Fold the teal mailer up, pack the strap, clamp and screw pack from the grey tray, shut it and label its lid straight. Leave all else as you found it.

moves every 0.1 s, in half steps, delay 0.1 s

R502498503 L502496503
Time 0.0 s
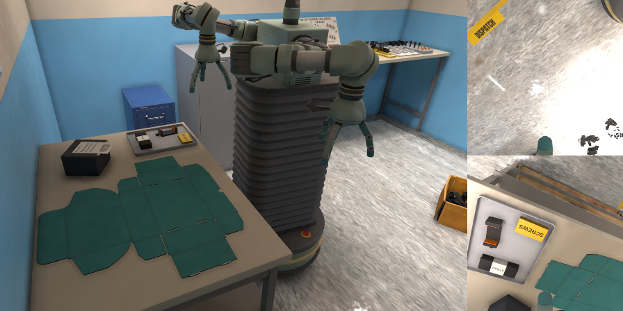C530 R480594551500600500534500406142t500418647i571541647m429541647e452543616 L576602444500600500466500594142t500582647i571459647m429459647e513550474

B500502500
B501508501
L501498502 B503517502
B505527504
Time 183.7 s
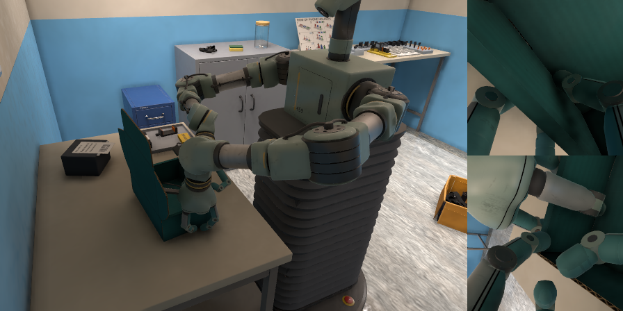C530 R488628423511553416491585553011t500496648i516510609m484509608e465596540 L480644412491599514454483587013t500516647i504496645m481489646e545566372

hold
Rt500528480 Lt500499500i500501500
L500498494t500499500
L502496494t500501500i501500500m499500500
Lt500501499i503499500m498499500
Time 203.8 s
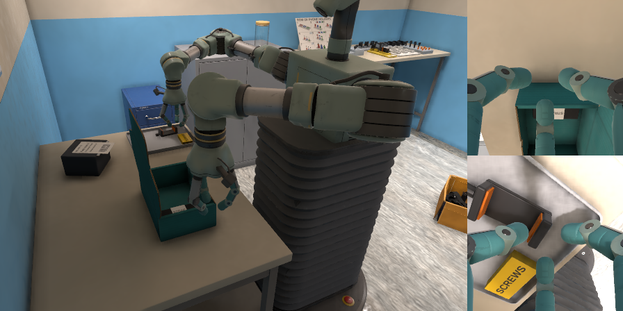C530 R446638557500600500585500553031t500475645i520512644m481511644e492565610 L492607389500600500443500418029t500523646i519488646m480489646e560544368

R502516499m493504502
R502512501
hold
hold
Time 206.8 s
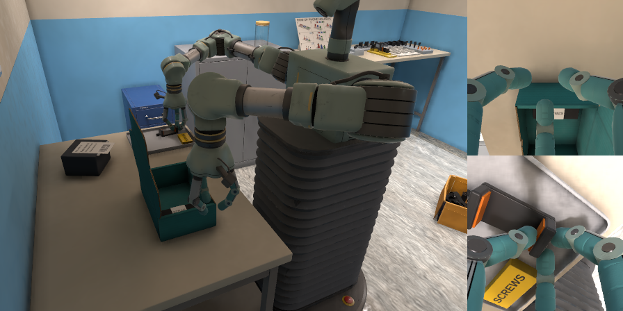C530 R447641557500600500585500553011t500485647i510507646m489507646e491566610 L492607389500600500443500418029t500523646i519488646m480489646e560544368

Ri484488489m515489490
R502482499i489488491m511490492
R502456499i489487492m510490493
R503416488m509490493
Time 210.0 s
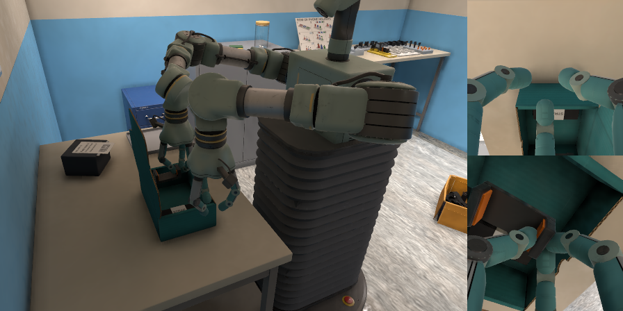C530 R466624446500600500591500543006t500485646i506505644m492505644e469553516 L492607389500600500443500418029t500523646i519488646m480489646e560544368

R496588501
R498564501t499520489i496484493m503489496
R501534502
R501514502
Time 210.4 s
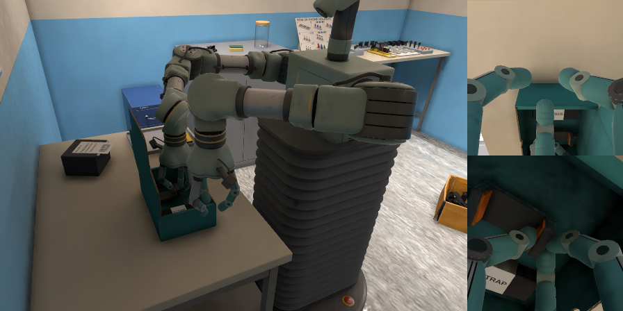C530 R465639446500600500591500542006t500485646i506505644m492505644e467564515 L492607389500600500443500418029t500523646i519488646m480489646e560544368

R501502502500498500500
hold
hold
hold
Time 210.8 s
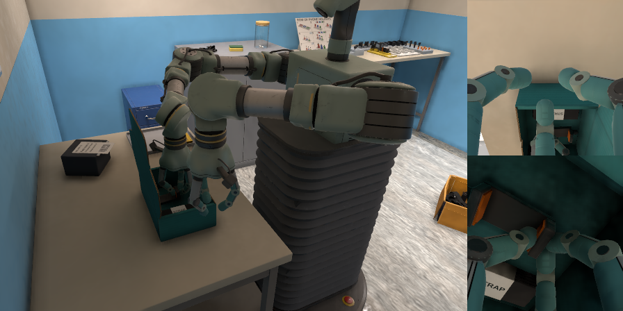C530 R465640446500600501590500543006t500485646i506505644m492505644e467566515 L492607389500600500443500418029t500523646i519488646m480489646e560544368

Rt500511495i497494497m502495498
Rt500499500i499500500m501500500
Rt500498500i501501500m499501500
Rt500497500i503501500m497501500
Rt500497500i504501500m496501500
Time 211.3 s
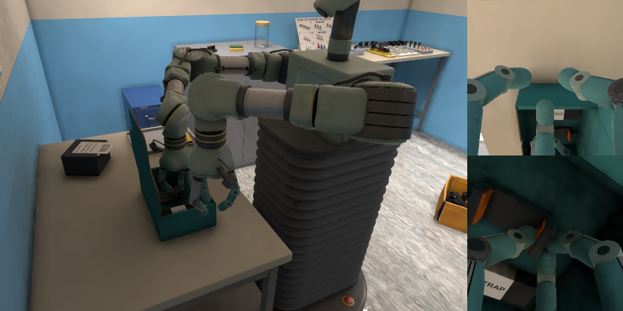C530 R465640446500600501590500543009t500482647i506507645m492506645e467565515 L492607389500600500443500418029t500523646i519488646m480489646e560544368

Rt500493500i511505501m491504501
Rt500486500i518509502m484509502
Rt500479500i524512502m478512502
Ri520510501m481510501
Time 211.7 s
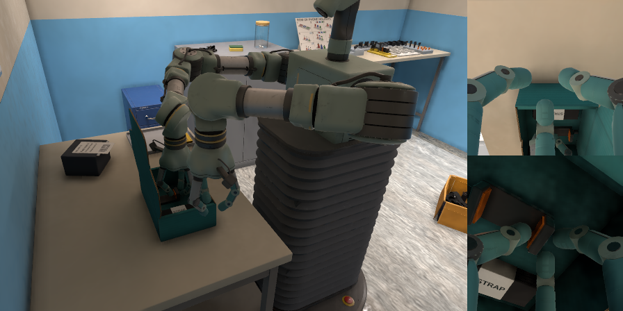C530 R465640446500600501590500543027t500474647i516511646m483510645e467565515 L492607389500600500443500418029t500523646i519488646m480489646e560544368

hold
hold
hold
Rm499501500
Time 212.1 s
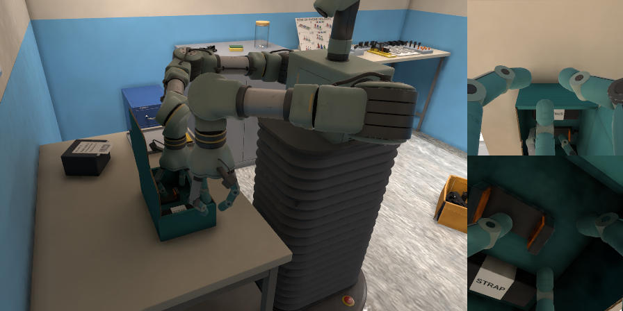C530 R465640446500600501590500543067t500458647i536521647m464520646e467565515 L492607389500600500443500418029t500523646i519488646m480489646e560544368

R501496502
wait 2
R501476504
R502444507
R500398515
R500362529
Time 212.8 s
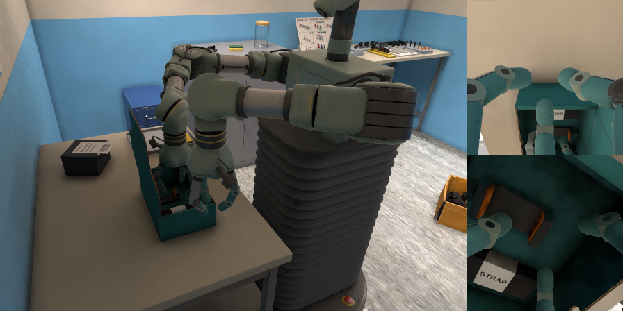C530 R465638446500600501590500543067t500458647i536521647m464521646e467564515 L492607389500600500443500418029t500523646i519488646m480489646e560544368

R498348560
R499358595500502500500
R498392632
R496434661
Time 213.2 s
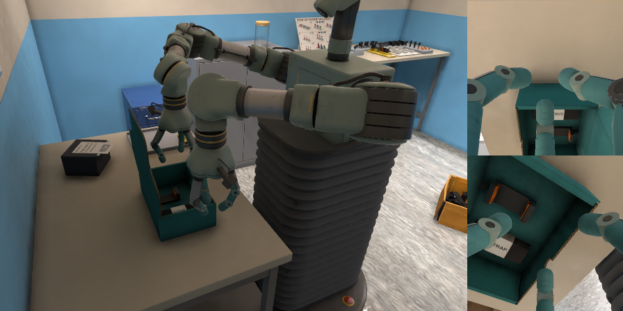C530 R465613456499600500590501543067t500458647i536521647m464521646e468549524 L492607388500600500443500418029t500523646i519488646m480489646e560544368

R494468676
R492488684
R494496685501502498500
R494498685
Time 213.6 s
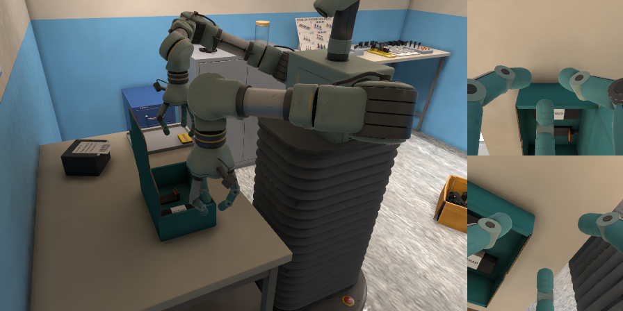C530 R463607484499600500591501542067t500458647i536521647m464521646e468543550 L492607389500600500443500418029t500523646i519488646m480489646e560544368

R492504682
R490514682
R491538672502502501500
R492570659e560556632
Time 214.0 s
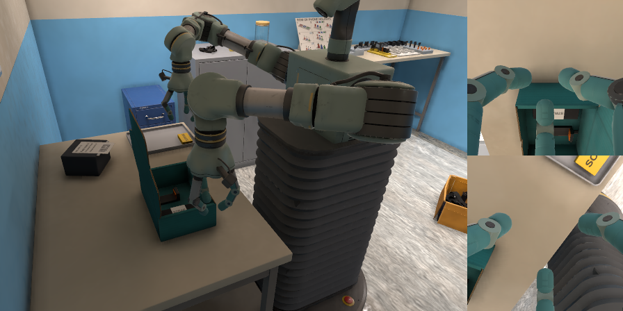C530 R462608510500600499591500542067t500458647i536521647m464521646e474547580 L492607389500600500443500418029t500523646i519488646m480489646e560544368

R495598633
R497612605
R500596570
R502560538
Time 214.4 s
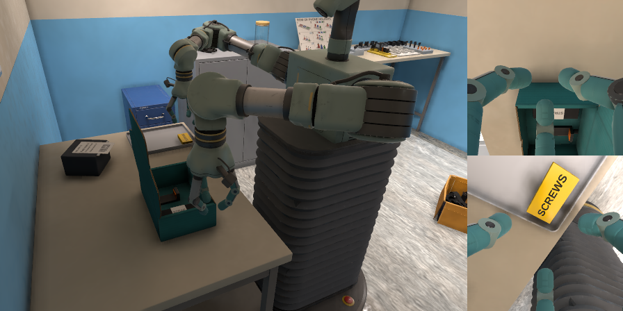C530 R460624535500600500591500541067t500458647i536521647m464521646e484557600 L492607389500600500443500418029t500523646i519488646m480489646e560544368

R503524513
hold
R502498499
hold
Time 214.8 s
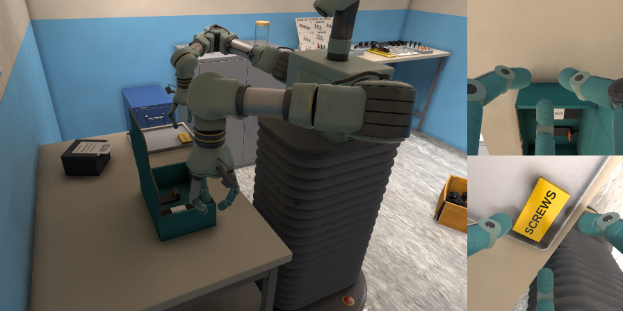C530 R460629538500600500591500541067t500458647i536521647m464521646e486561603 L492607389500600500443500418029t500523646i519488646m480489646e560544368

R502502501
R498526501500498500500
R495552503
R493562502500496500500
R495556503
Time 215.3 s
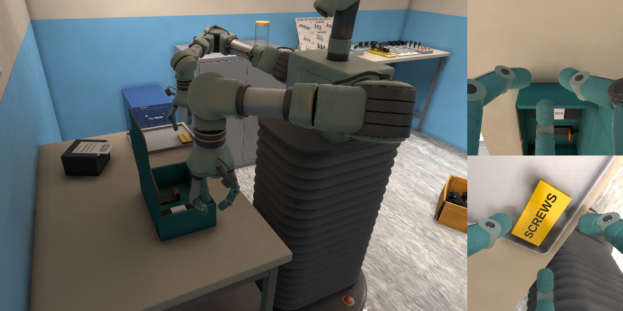C530 R460633538500600500591500541067t500458647i536521647m464521646e485562603 L492607389500600500443500418029t500523646i519488646m480489646e560544368

R498536501
R500522500
R499510498
R499508498
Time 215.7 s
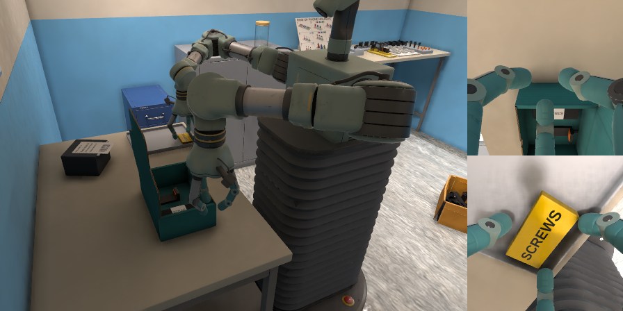C530 R459641539500600500590500543067t500458647i536521647m464521646e484566603 L492607389500600500443500418029t500523646i519488646m480489646e560544368

R497508497
R497510497
hold
hold
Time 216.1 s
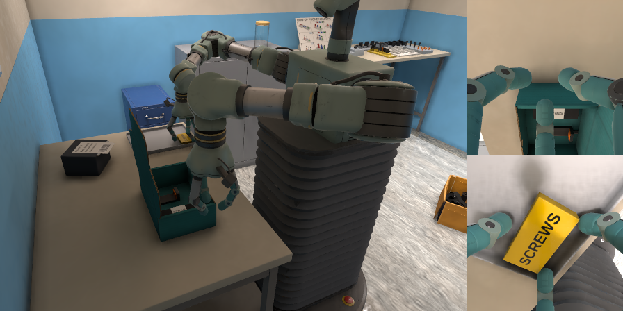C530 R458643538500600500591500543068t500458647i536521647m464521646e484566602 L492607389500600500443500418029t500523646i519488646m480489646e560544368

hold
hold
Rt500509500i493496500m507496500
Rt500513500i490494500m510494500
Rt500513500i490494500m510494500
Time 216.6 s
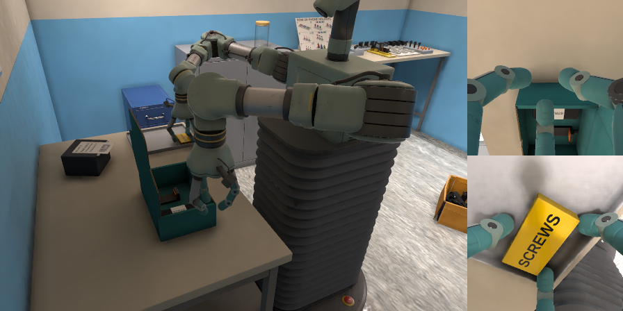C530 R458643538500600500590500543060t500463647i533519647m467519646e483566602 L492607389500600500443500418029t500523646i519488646m480489646e560544368

Rt500502499i496497500m501499500
Rt500506497i495496498m505496498
Rt500512495i490492495m511492495
Rt500515495i486489494m515489494
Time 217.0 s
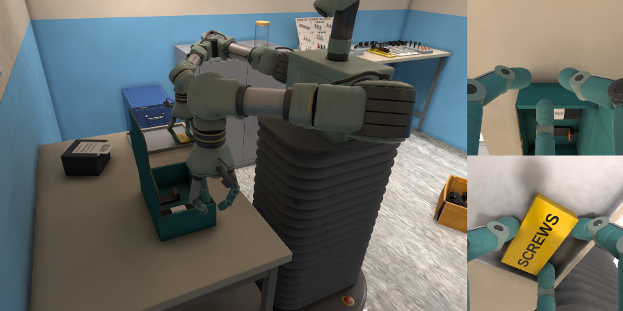C530 R458643538500600500590500543051t500466647i528518647m472518646e483566602 L492607389500600500443500418029t500523646i519488646m480489646e560544368

Ri488490495m512490495
R502484499t500517495i492489497m507489497
R502460499t500516496i497489498m503489498
R502424492500502500500t500516495m501488498e501466496
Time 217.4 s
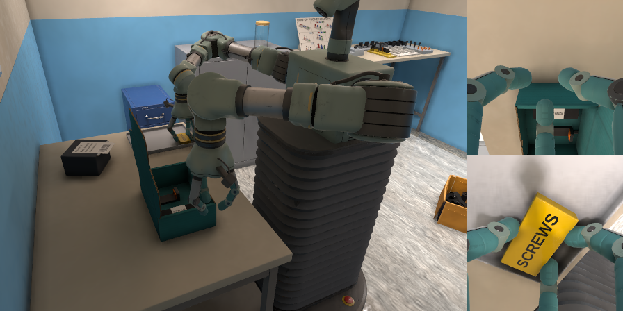C530 R458643538500600500590500543041t500466646i520516644m480516644e483566602 L492607389500600500443500418029t500523646i519488646m480489646e560544368

R503388482500506500500i499488498e499450489
R505366460500520500500i493492496m507492496e489438472
R508360432500540500500e475432448
R511382399500558500500e456434416
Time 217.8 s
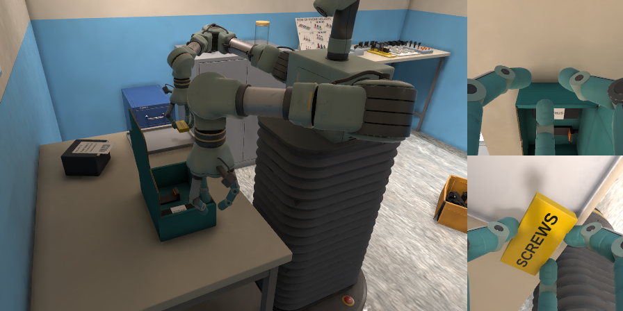C530 R458626535500600500593500537040t500466647i520516644m480516644e484560601 L492607389500600500443500418029t500523646i519488646m480489646e560544368

R512414371501568498500e441444387
R514450348501570498500e433462364
R515478336501572498500e435476350
R518492333500572500500
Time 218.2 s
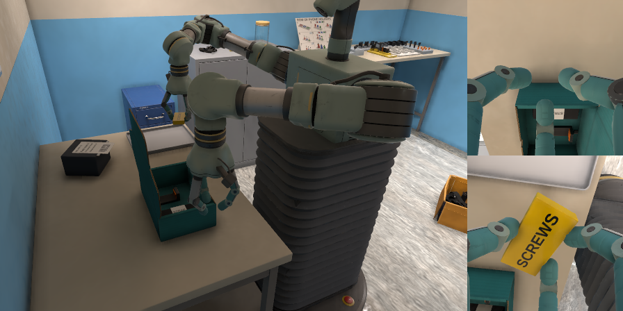C530 R459612514500600500600500501040t500466647i519516644m480516644e476550586 L492607389500600500443500418029t500523646i519488646m480489646e560544368

R522498334499572502500
R524496335498572501500
R528498336498572501500
R528498334498572499500
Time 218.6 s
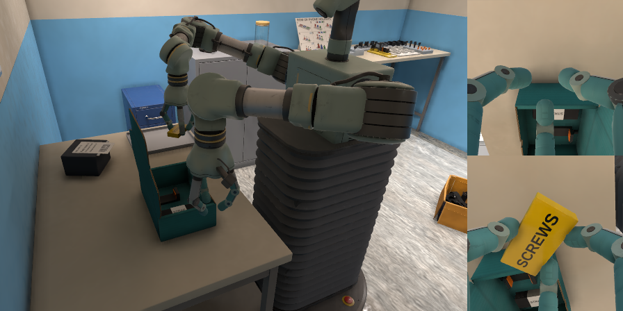C530 R462612487500600501592500462040t500466647i519516644m480516644e467548560 L492607389500600500443500418029t500523646i519488646m480489646e560544368

R530498334498572499500
R530500336498572499500
R529504338499572502500
R527512337499566502500
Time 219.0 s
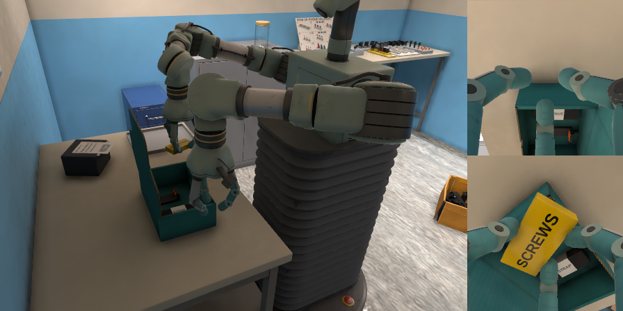C530 R467612459501600500570500428040t500466647i519516644m480516644e466550533 L492607389500600500443500418029t500523646i519488646m480489646e560544368

R525524339499556502500
R522538350498540501500
R514554369498524501500
R507552405
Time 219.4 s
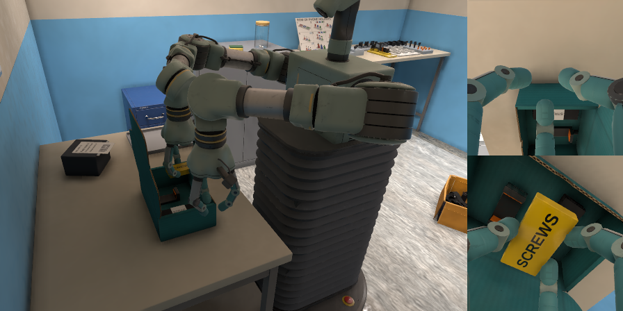C530 R471616433500600501545501411040t500466647i519516644m480516644e473554506 L492607388500600500443500418029t500523646i519488646m480489646e560544368

R502536447
hold
hold
hold
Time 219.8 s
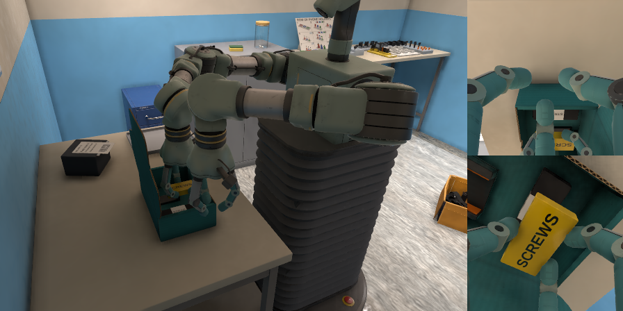C530 R471622423500600500542500409040t500466647i519516644m480516644e478560493 L492607388500600500443500418029t500523646i519488646m480489646e560544368

hold
hold
hold
hold
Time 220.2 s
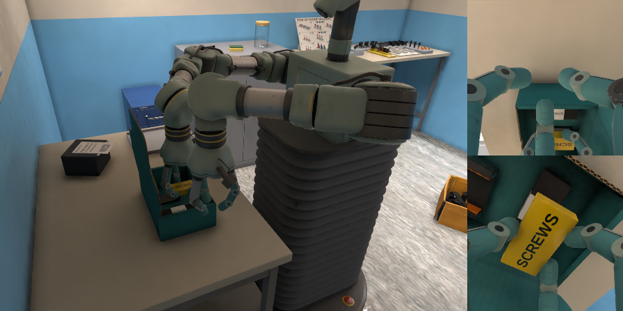C530 R471622423500600500543500409040t500466647i519516644m480516644e478560494 L492607389500600500443500418029t500523646i519488646m480489646e560544368

R500498506
hold
hold
hold
hold
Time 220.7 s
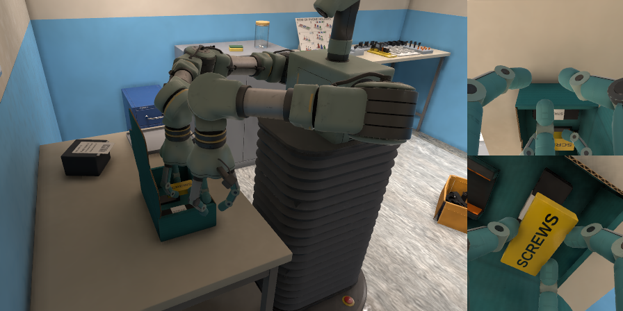C530 R471623423500600500543500410040t500466647i519516644m480516644e478560494 L492607389500600500443500418029t500523646i519488646m480489646e560544368

R496528501
R492558498
R492578498
R494572498
R498554501
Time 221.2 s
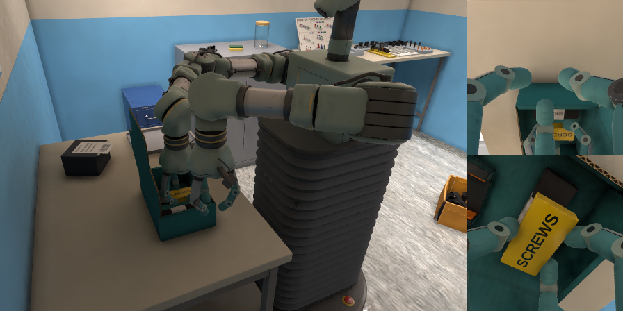C530 R470628423500600500543500410040t500466647i519516644m480516644e478565493 L492607389500600500443500418029t500523646i519488646m480489646e560544368

R499538504
R501522504
hold
hold
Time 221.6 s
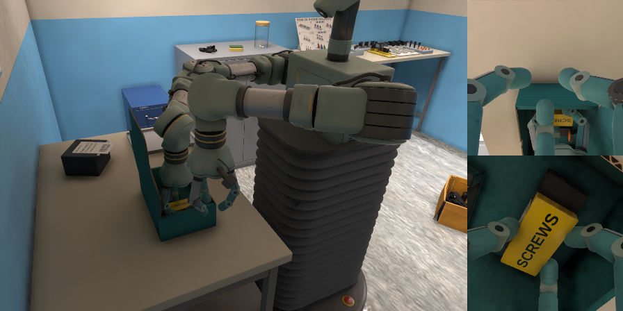C530 R469638423500600500543500410040t500466647i519516644m480516644e478570493 L492607389500600500443500418029t500523646i519488646m480489646e560544368

hold
Rt500512497i495493498m505493498
Rt500504499i498498499m502498499
Rt500499500i501500500m499500500
Rt500498500i502501500m498501500
Rt500497500i503501500m497501500
Rt500496500i504502500m496502500
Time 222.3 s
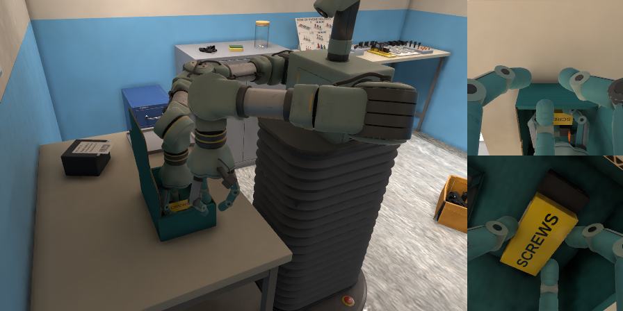C530 R469638423500600500543500410044t500464647i520518644m479517644e478570493 L492607389500600500443500418029t500523646i519488646m480489646e560544368

Rt500490499i515505501m486505501
Rt500493500i514504502m486504502
Rt500497500i511503502
Ri506501501m494501501
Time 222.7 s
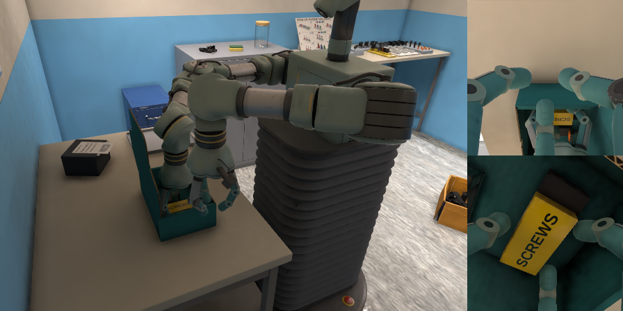C530 R469638423500600500543500410064t500455647i532521646m468521645e478570493 L492607389500600500443500418029t500523646i519488646m480489646e560544368

R501496502
hold
R501488502
R503460503
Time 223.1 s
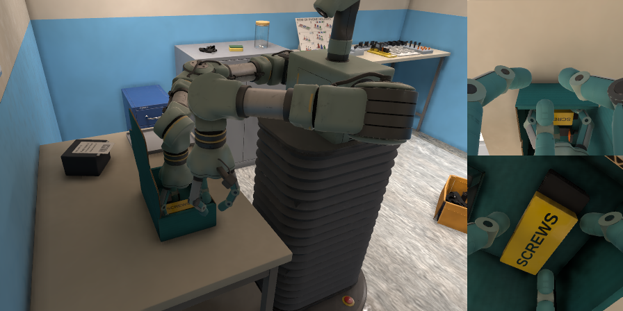C530 R469638423500600500543500410071t500456647i537522647m463522646e478570493 L492607389500600500443500418029t500523646i519488646m480489646e560544368

R503422503
R503386503
R501372502
R501402504
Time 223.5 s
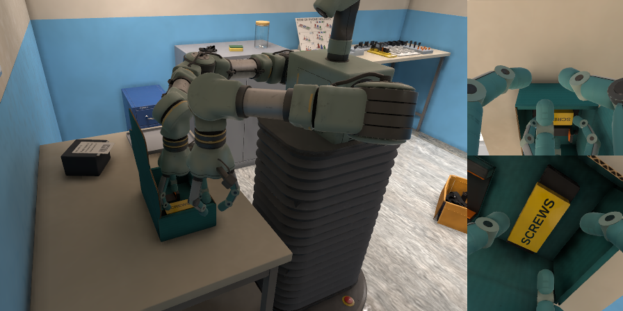C530 R469626422500600500543500410071t500456647i537522647m463522646e478564493 L492607389500600500443500418029t500523646i519488646m480489646e560544368

R503444503
hold
R501494502
hold
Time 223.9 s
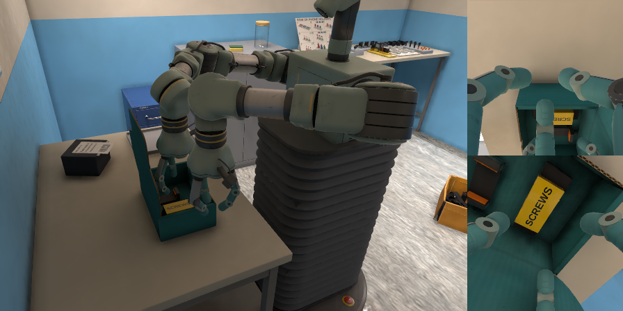C530 R470617422500600500543500410071t500456647i537522646m463522646e480556493 L492607389500600500443500418029t500523646i519488646m480489646e560544368

hold
R500462525500494500500t500509500i493495500m507496500 L495488503500514508500
R496430546500484500500t500512500i490494500m510494500 L490478499498530516500
R490410561500458500500t500513500i490494500m510494500 L482470497498542522500
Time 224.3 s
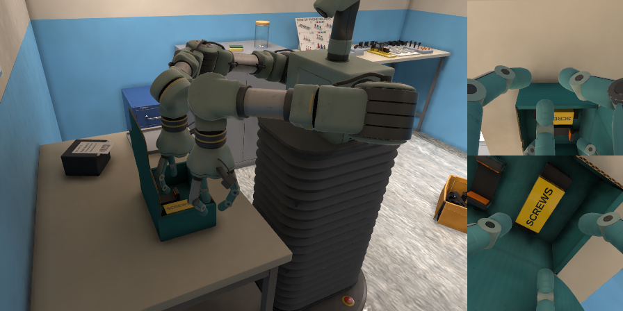C530 R469615424500600500544500410063t500461647i534520647m466520646e479556493 L492607388498600500440499420029t500523646i519488646m480489646e560544368

R487418563500432500500t500513500i490494500m510494500 L482466497498546524500
R484432560500412500500t500505500 L480468497500548525500
R482442559500404500500t500508497i490494497m509494497 L478470496500548523500
R479448563500402500500t500504500i498499500m502498500 L478472496500546523500
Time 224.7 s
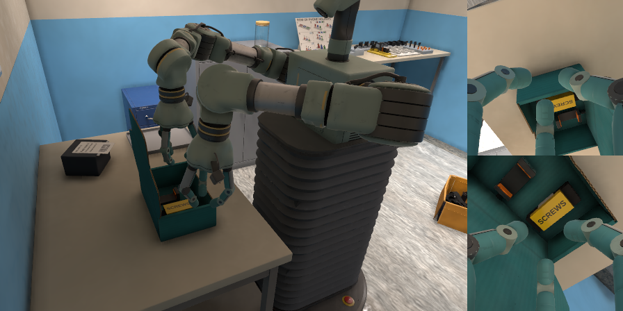C530 R467603432500600500568500427039t500473647i524514647m476514647e477546503 L489603388487599501424491435029t500523646i519488646m480489646e564544367

R476450566500402500500t500505498i495497498m505497498 L478472498500546525500
R471454569500402500500t500513495i484491492m516491493 L478472498498546524500
R471456569500402500500t500501500i498499500m501499500 L478472498498548524500
R469460570497404505500t500507498i492495497m508495497 L476472498498548524500
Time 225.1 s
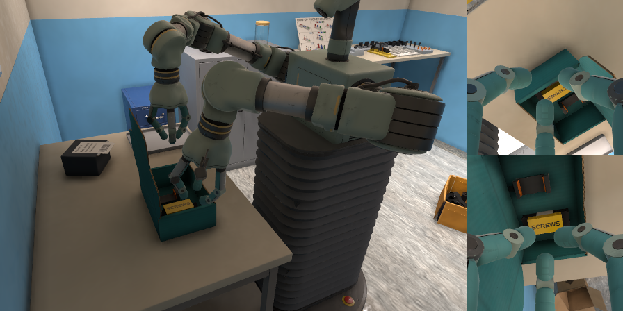C530 R463594443500600499598500480013t500484643i512507642m487507642e475539512 L484598387473596507411478460029t500523646i519488646m480489646e568545365

R468464572489406511500t500493504i508505505m492505505 L474474497500546525500
R466468574478408519500 L474476497500546525500
R465468576467412524500m493504503 L473478499500546525500
R461470575462414527500 L471478500500548525500
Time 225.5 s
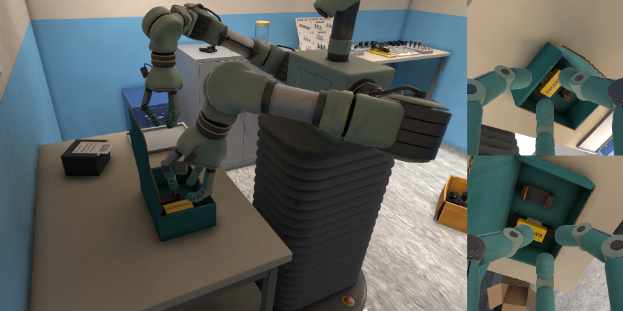C530 R457588454495599491594508532025t500479647i518510646m482511646e473535527 L479594386463592515407466485029t500523646i519488646m480489646e569548363

R457472573457416528500t500499500 L470480502500548525500
R451476568459416528500 L468482502500546523500
R444480562457416528500 L467486501498546524500
R436488551457416528500 L466490503498546524500
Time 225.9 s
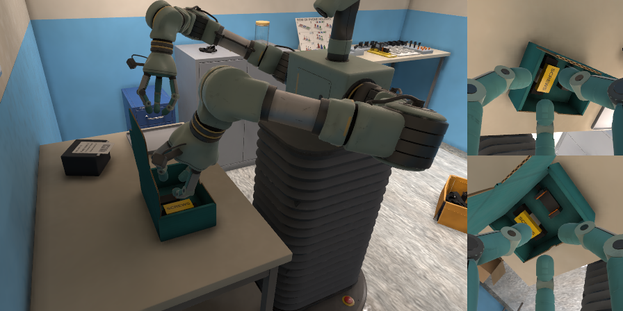C530 R449584465490593465567532567029t500477647i519511647m480511646e469540551 L474591386457587526412453509029t500523646i519488646m480489646e569551362

R426498538459418528500 L465494505498546524500
R414514512467434524500 L462500510499540520500
R407530485477454517500 L457508513500532516500
R418554459487476509500 L454518517
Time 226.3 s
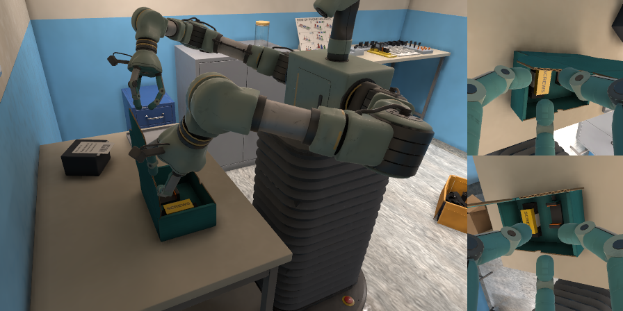C530 R437584470498582443528555578029t500477647i519511647m480511646e468552566 L468590388454581536423443530029t500523646i519488646m480489646e565555363

R439568448 L458524518501510504500
R468556458 L473518516
hold
L498500506
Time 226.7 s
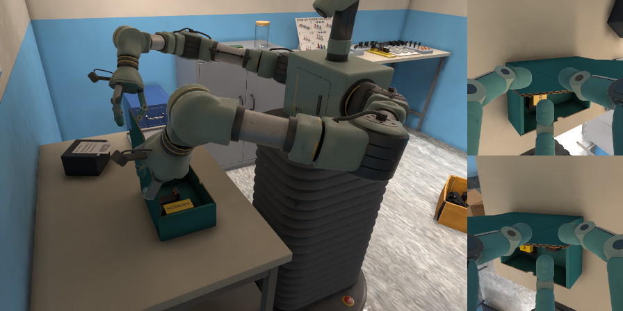C530 R427594462501580440521559578029t500477647i519511647m480511646e464559557 L461594390454580539427441535029t500523646i519488646m480489646e559557365

hold
hold
L502498501
hold
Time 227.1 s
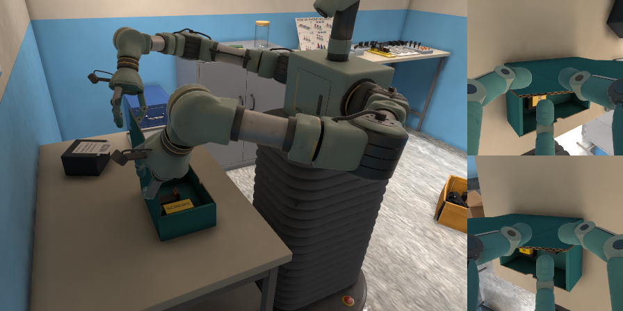C530 R427594462500580440521559578029t500477647i519511647m480511646e464560557 L461594391454580539427441535029t500523646i519488646m480489646e558558365

R502498501
R502498499 L504496499
hold
hold
hold
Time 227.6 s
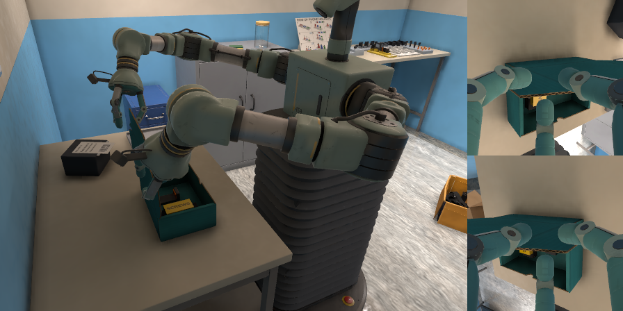C530 R427594462500580440521559578029t500477647i519511647m480511646e464560556 L461594390454580539427441535029t500523646i519488646m480489646e558558365

hold
R510510494 L501512511500498500500
R516524488501502498500 L499526520500496500500
R522536481 L499540529502494499500
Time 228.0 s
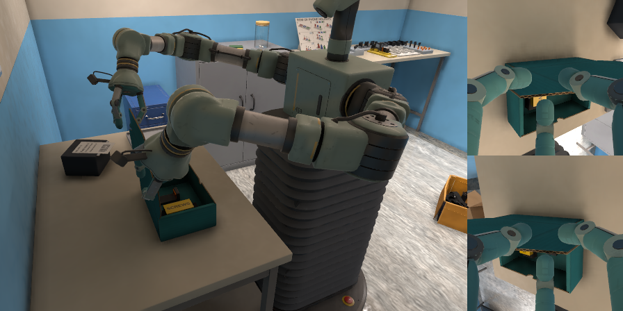C530 R427595461500580440521559578029t500477647i519511647m480511646e464560556 L461595391454580539427441535029t500523646i519488646m480489646e558558365

R520538479500508494500 L497540528505488497500
R514528485499528479500 L497530518516470486500
R505514495500552463500 L498514508529448477500e491502504
R503502505500570452500 L502504501537432469500
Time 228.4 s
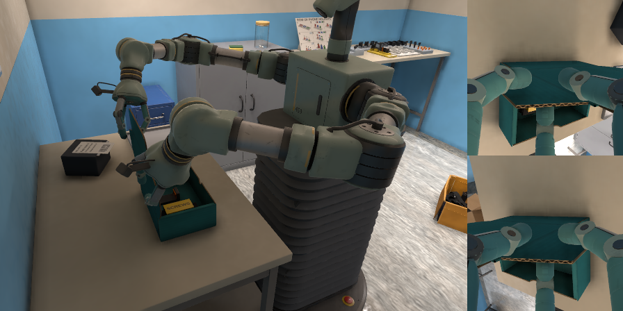C530 R430601458500580440531557576029t500477647i519511647m480511646e463563555 L460602394453580538422443524029t500523646i519488646m480489646e558561365

R506498510500576452500 L510498501537424469500
R519498513502576461500 L523498506528424472500
R533496517504574468500 L535496516521426477500
R543496518504574470500 L540496521520426479500
